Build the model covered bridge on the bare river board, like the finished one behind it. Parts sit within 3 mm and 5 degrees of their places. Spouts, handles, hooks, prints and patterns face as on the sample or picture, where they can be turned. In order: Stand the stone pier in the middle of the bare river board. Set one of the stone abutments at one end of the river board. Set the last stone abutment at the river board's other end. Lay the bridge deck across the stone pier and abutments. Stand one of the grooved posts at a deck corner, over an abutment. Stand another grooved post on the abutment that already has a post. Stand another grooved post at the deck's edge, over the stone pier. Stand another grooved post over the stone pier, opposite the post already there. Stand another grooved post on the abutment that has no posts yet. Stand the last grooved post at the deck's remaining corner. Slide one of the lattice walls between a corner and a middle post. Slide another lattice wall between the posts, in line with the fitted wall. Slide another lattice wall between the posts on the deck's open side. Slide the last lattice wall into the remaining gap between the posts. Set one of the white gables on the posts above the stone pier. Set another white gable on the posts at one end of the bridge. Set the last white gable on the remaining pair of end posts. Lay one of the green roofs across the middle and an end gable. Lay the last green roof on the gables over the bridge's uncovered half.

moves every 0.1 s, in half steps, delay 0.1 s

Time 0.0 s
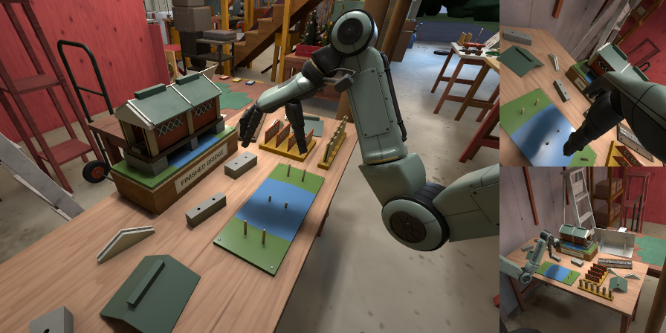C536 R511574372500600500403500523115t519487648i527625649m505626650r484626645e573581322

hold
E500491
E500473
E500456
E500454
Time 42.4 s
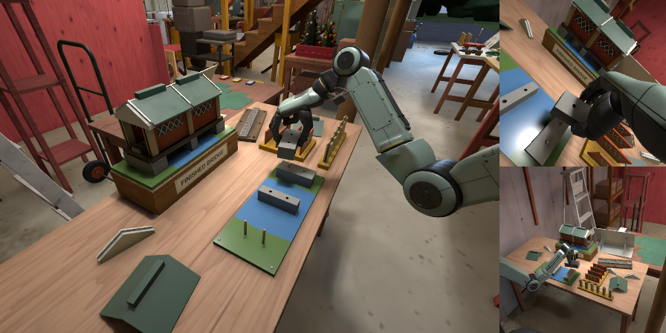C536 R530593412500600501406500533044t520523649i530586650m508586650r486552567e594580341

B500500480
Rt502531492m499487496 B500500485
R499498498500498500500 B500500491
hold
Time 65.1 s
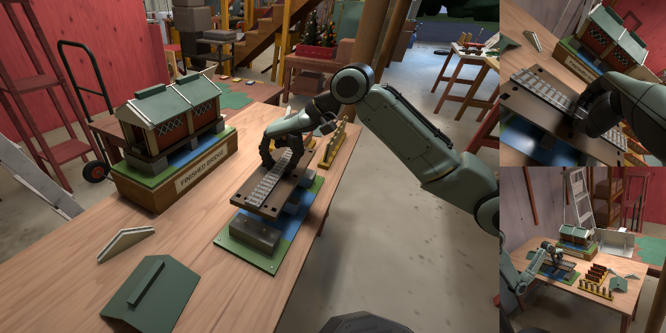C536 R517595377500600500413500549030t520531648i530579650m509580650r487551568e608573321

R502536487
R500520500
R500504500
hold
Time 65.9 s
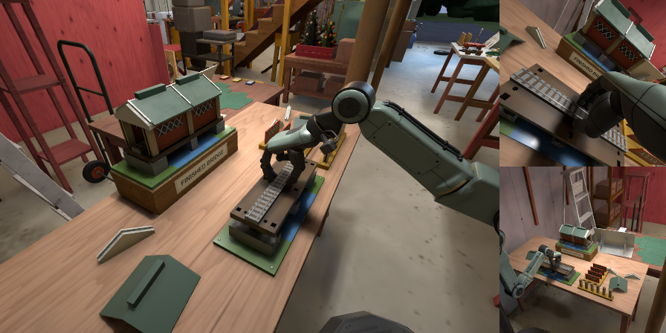C536 R518602374500600500414500551030t520531648i530579650m509580650r487551568e613573317

R500510500
R500512500
R500510500
R500510500
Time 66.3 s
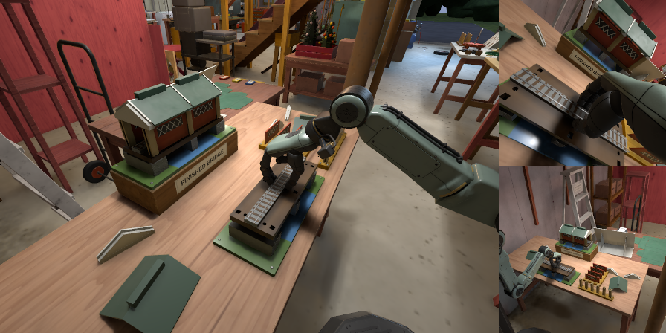C536 R518604374500600500414500552030t520531648i530579650m509580650r487551568e614573317

R500512500
R500512500
R500512500
hold
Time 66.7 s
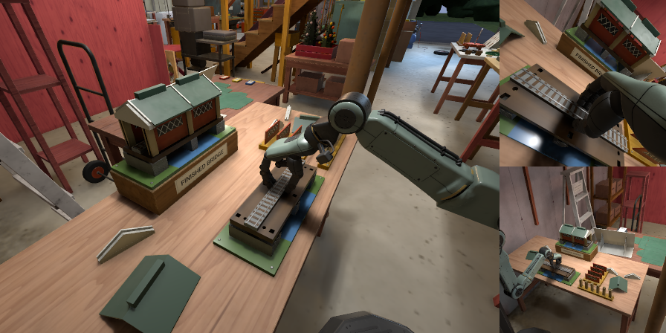C536 R517608374500600500414500552030t520531648i530579650m509580650r487551568e615573316

hold
hold
R500500500502500499500
hold
hold
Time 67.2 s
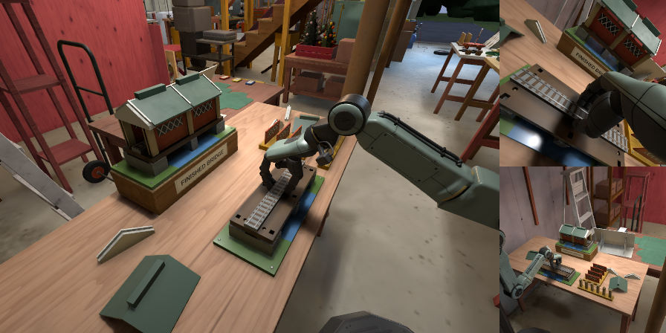C536 R517608374500600501414500552030t520531648i530579650m509580650r487551568e615573316

R502502499t503523494i499489497m499489496
Rt501508498i500496499m499496498
Rt500499500i500501500m500501500
hold
Rt500499500
Rt500499500i500501500m500501500
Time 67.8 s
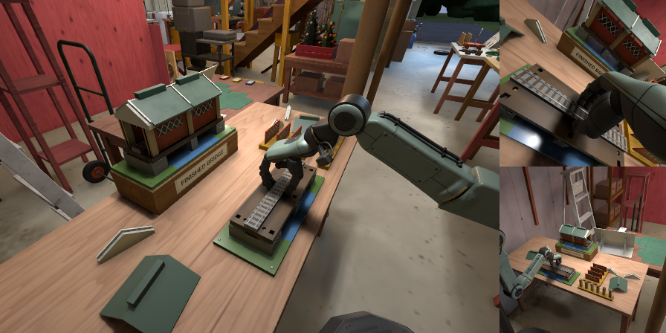C536 R518608374500600501414500552034t520528648i531581650m509582650r487551568e615573316

Rt500497500i500503500m500503500
Rt500493500i500507500m500508500r500499503
Rt500491500i500510500m500508500r500498507
Rt500492500i500510500r500497508
Rt500494500i500507500r500498508
R498500501t500499501i500505500m499501500
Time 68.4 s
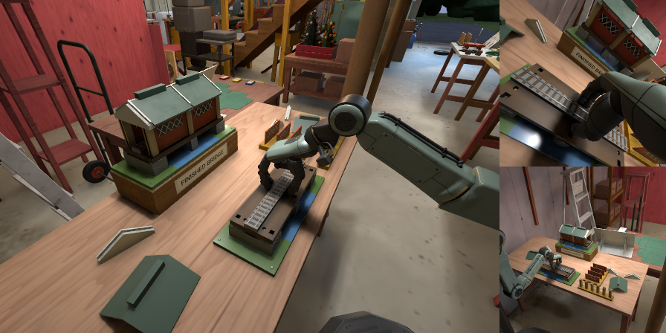C536 R518608374500600501414500552050t520521648i531590650m509590650r487549574e615574316

Rt500503500i500502500r500500503
Rt500504500i500499500r500500502
Ri500497500
Rt500505499i500499500m500498499
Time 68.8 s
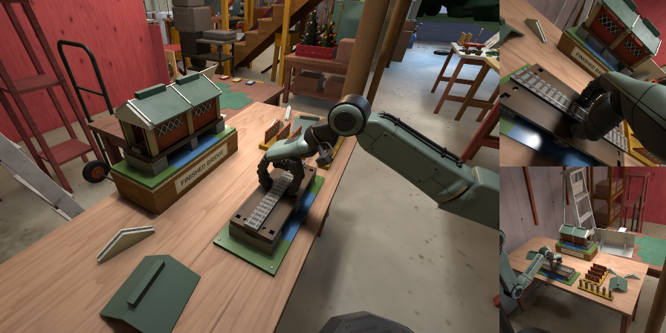C536 R518608374500600501414500552052t519521649i531594650m508590650r487548579e615574316

R501498502t501511499i500496500m500494499r500501497
R501490502t501515498i500494499m500492498r500500496
R500480500t500497500i500498500m500502500r500500501
R500476500t499492501
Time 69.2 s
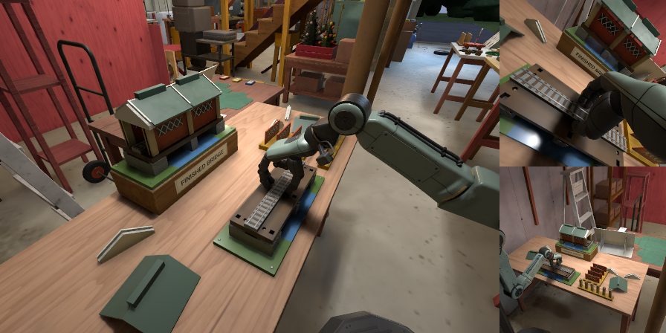C536 R518607374501600501414500552038t520530648i531589650m508585649r487549577e615574316

R500480500r500500503
R500490500
Rt500499500
hold
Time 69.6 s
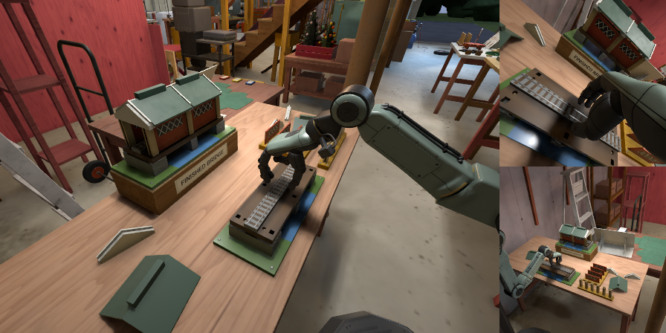C536 R518603374500600501414500552048t519522649i531589650m508590649r487548580e614573317

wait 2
Rt500496501i499506502m500495498
Rt500486502i496516502m499477485
Rt500475501i492527500m499468466
Rt501474499i493525498m500470448
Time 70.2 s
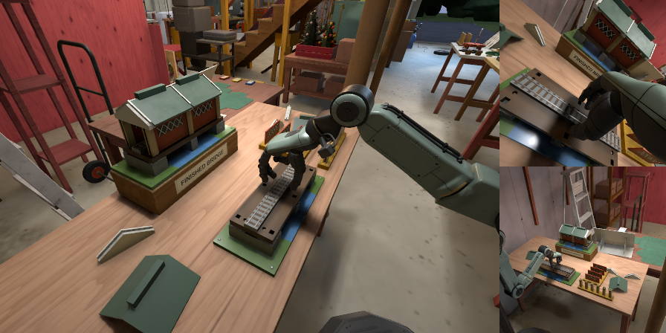C536 R518603374500600501414500552055t519514650i528601652m507575640r487548580e614573317

Rt501478497i493516497m501484462
Ri496509497m501495477
Rm500500491
hold
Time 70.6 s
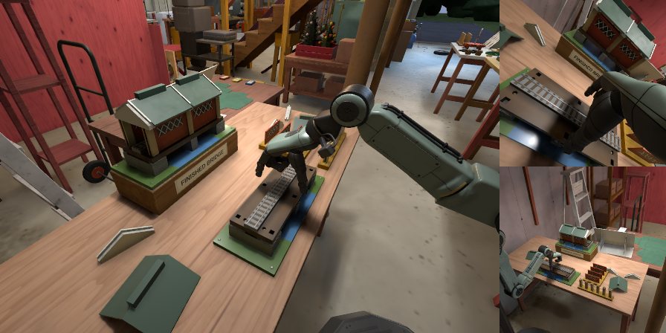C536 R518603374500600501414500552080t520488648i520623649m508552593r487548580e614573317

hold
R500498500
hold
Rt500505501i500494502
R507498508t500509501i500489502
